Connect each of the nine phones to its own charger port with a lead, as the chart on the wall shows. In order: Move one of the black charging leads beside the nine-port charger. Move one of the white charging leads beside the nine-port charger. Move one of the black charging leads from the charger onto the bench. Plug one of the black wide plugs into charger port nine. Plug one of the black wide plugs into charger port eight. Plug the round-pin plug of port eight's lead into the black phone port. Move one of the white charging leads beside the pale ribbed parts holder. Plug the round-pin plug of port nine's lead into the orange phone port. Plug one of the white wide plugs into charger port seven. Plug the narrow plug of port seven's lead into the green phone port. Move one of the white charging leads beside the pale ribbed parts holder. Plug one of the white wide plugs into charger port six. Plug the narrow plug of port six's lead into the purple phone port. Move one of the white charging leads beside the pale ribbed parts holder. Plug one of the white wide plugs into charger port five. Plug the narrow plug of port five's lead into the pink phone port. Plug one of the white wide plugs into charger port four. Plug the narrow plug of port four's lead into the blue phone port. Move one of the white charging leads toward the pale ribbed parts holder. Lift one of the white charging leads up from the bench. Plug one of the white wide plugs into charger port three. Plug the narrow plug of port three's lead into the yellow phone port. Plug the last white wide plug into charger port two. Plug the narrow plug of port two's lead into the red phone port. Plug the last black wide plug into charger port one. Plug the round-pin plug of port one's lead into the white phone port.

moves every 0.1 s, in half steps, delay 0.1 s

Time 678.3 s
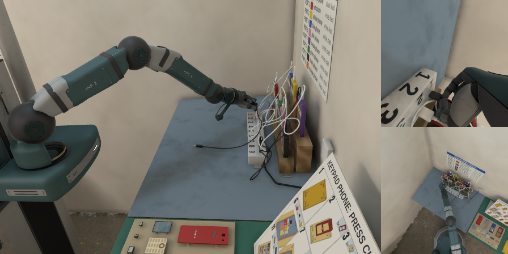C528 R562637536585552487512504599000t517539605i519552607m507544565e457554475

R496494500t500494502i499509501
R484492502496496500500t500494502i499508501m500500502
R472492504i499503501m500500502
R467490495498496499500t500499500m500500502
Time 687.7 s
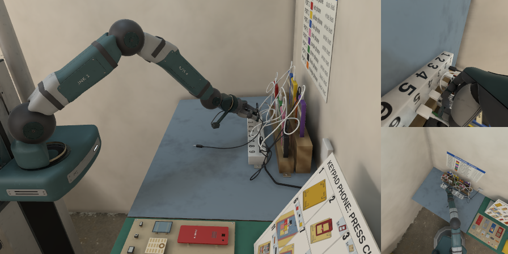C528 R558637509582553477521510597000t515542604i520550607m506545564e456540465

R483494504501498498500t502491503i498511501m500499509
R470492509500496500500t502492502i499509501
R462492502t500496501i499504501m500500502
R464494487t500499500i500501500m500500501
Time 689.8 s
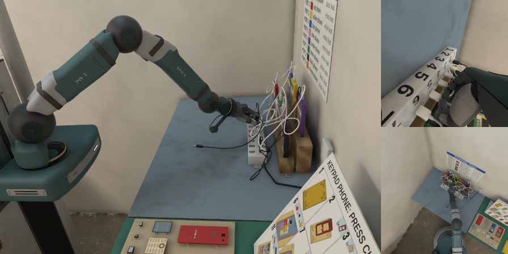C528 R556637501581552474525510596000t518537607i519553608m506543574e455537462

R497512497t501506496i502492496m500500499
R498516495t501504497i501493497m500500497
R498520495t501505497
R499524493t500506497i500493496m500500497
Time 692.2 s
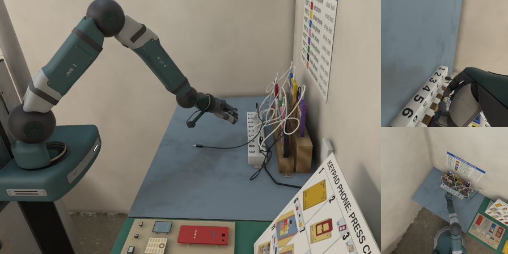C528 R533633503576561479523505597004t517533607i518561608m507543574e445524461

R390528472521524539500
R395528472519524538500
R399526472515524537500
R415524476513520531500
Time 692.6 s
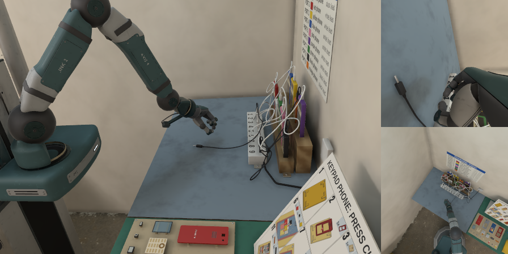C528 R510639498554582479538499593004t517533607i518561608m507543574e437517459

R433518483510516523500
R463510491505510513500
hold
hold
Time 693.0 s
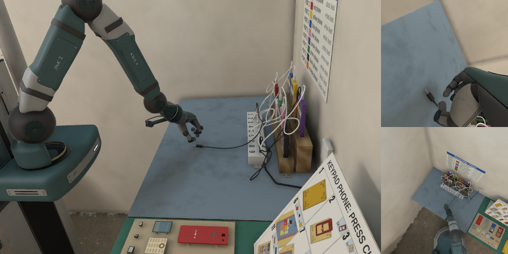C528 R495643494538590480548500588004t517533607i518561608m507543574e434514458

hold
R511514505t500496500i499504500
R521528507
R523534507500502500500
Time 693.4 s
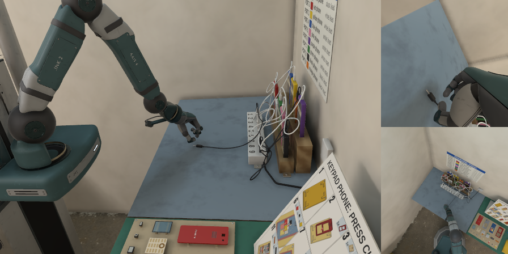C528 R496644494537591480549500587005t517532607i518562608m507543574e434515459

R516528504
R507522503i500500499
R504520502500500500500
R502520501
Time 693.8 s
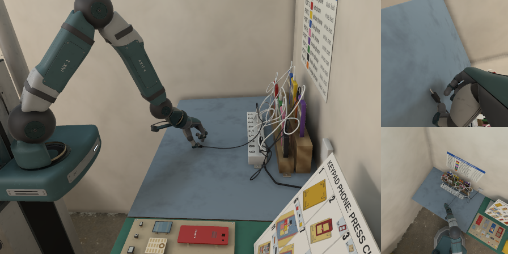C528 R499650495537591479549500587010t517529607i517565608m507543574e440520461

R500518500t500500499
R498512499
hold
Ri500500501
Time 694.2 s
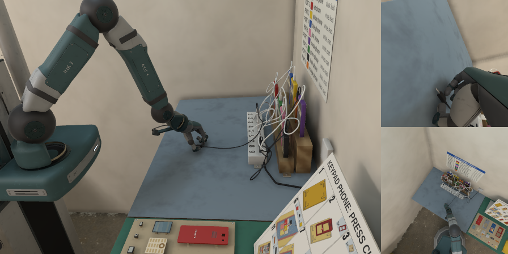C528 R500654495537591479549500587010t517529606i518565607m507543574e442523463

hold
Rt500504501i500496501
Rt501504499i501496499m500500499
Rt501511496i502490496m500500497
Rt502517491i503485491
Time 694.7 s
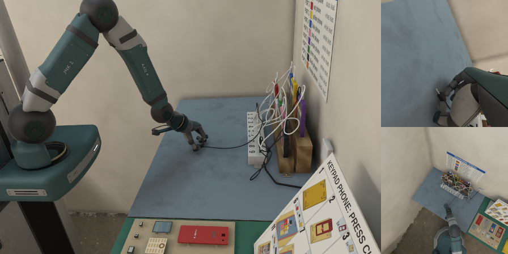C528 R499654495537591479549500587005t518532606i518562607m507543573e442522463

Rm500500497
Rt501510496i502491496m500500497
R502498501502502501500t500505498i501495498m500500497
R502500501507508505500t500502499i501497499m500500497
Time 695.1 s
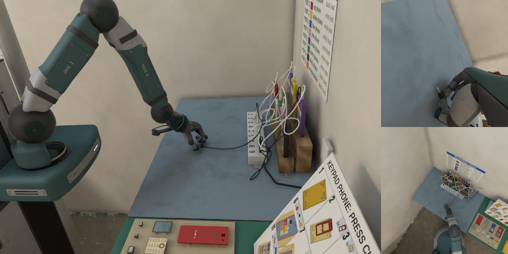C528 R499654495537591479549500587000t518537605i519559606m507544569e442523463

R500502500511518509500t500500499i500498499m500500497
R501500498516524513500t500499500i500499500m500500497
R501500498518526514500i500498500m500500497
R501500498518528514500i500499501m500501499
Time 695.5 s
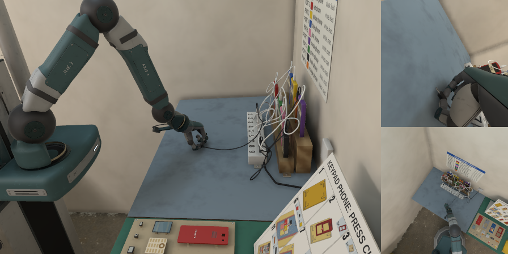C528 R499654496528595484560496580000t518536605i519559606m507544566e442522462

R499502497518528514500t500501501i500499500m500501501
R501502498519528512500m500500503
R501502498519528512500t500501501m500499504
R501502498519528512500
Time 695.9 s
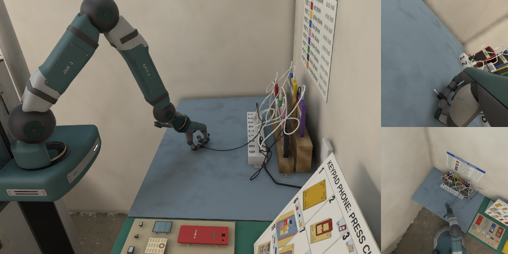C528 R499654496516598492575493565000t518536606i519558607m507544567e442522461

R499502497518528514500t500500501m500500503
R499502497518528514500i499500500m500500503
R501502498519528512500
R500502500519528512500t500499500
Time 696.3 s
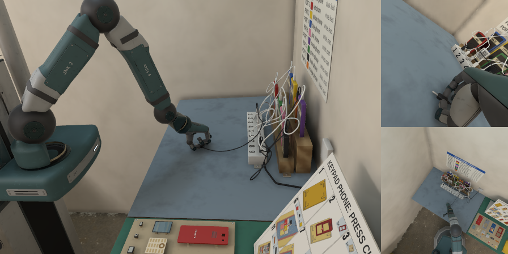C528 R498654496506600504588493548000t517536606i518559607m507543571e443522461

R498502499519528512500m500500501
R499502497519528512500
R501502498519528512500m500500501
R501502498517526511500
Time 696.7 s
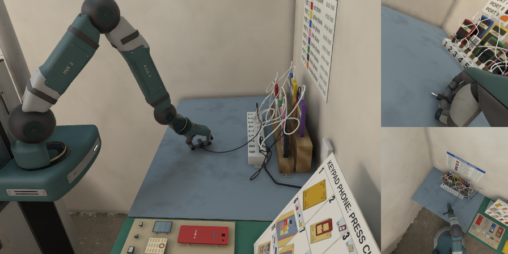C528 R498655496500599515595495531001t517536606i518559607m507543572e443523460

R501502498515522511500
R501502498508514506500
R500502500
hold
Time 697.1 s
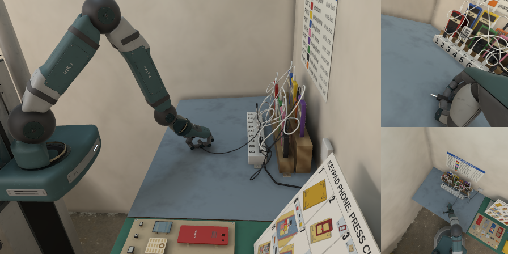C528 R498655496496597526599500516001t517535606i518559607m507543572e444523460

R500502500500500500500
hold
Rm500500501
hold
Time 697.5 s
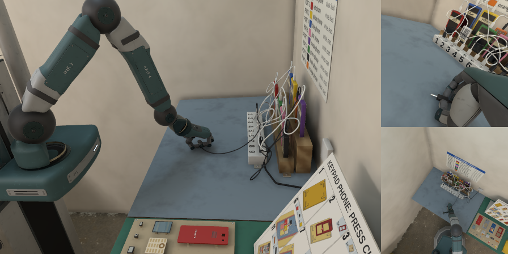C528 R498655496496596526599500515001t517535606i518559607m507543572e444523460

Rt501503499i501498499
Rt501506498i501495498m500500498
Rt501508497i501492497m500500497
Ri501494497m500500497
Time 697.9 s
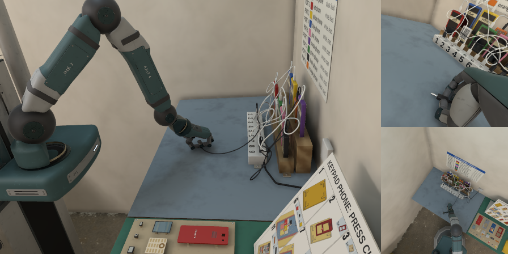C528 R498655496496597526599500515000t518537605i519558607m507543572e444523460

R500496500i501493497m500500497
R500488500m500500497
R500478500t501507496m500500497
R500474500t501508496i502492496m500500497
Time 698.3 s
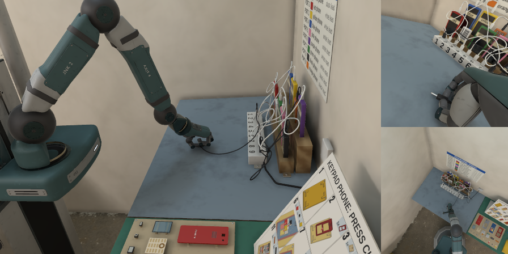C528 R498653496496597526599500515000t518537606i518558607m507543568e443522459

R500466500
R500458500m500500497
R498466499
R500484500
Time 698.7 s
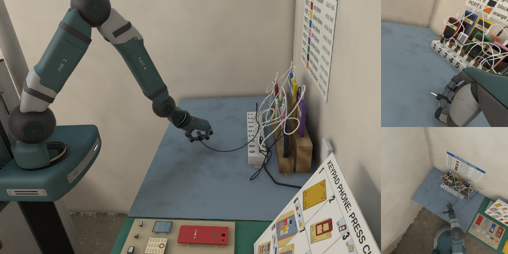C528 R498646496496597526599500515000t518537606i520558608m507543565e439518457

Rm500501499
hold
hold
hold
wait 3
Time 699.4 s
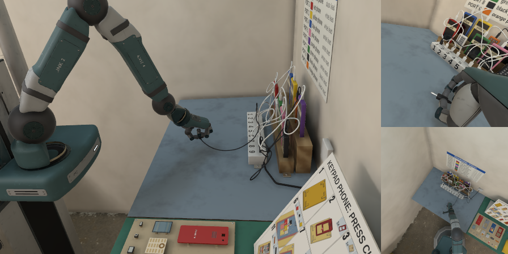C528 R498645496496597526599500515000t518537606i520557607m507544563e438516456

R508480501497496497500t501509495i501491495m500501500
R519462506495490491500t502515491i502486491
R533458509490482483500t502517490i502484490
R542468513486476477500t502518489i503483489
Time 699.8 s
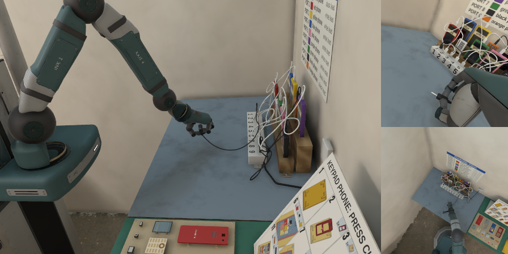C528 R501640497499597523598496520000t518537606i519557607m507545563e436515455

R550472516485474474500
R548472515485474474500
R546470515482476475500
R546470515483476473500
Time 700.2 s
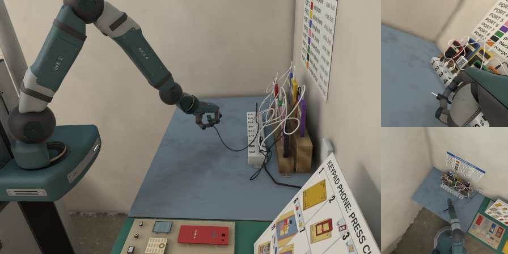C528 R511634500513598513590483539000t517537606i518558608m507545563e436515455

R545470516483476473500
R543470516483476473500
R543470517483478473500
R543472517481478473500
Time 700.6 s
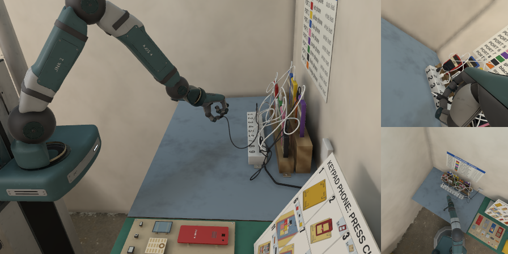C528 R521628503529595504578473556000t517537606i518558608m507545563e437515456

R541472517481478473500
R539472516481480473500
R539470516481480473500
R539472516479482472500
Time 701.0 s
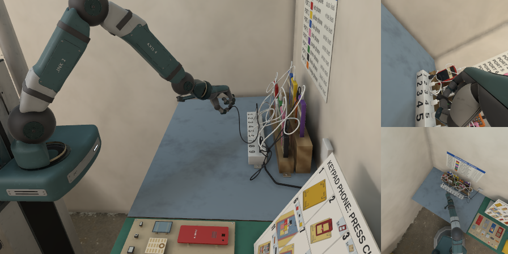C528 R530622506547588497563469571000t517537606i518558608m507545563e438517457

R538472518480482470500
R538472518480482470500
R538474518479484472500
R540476519477484471500
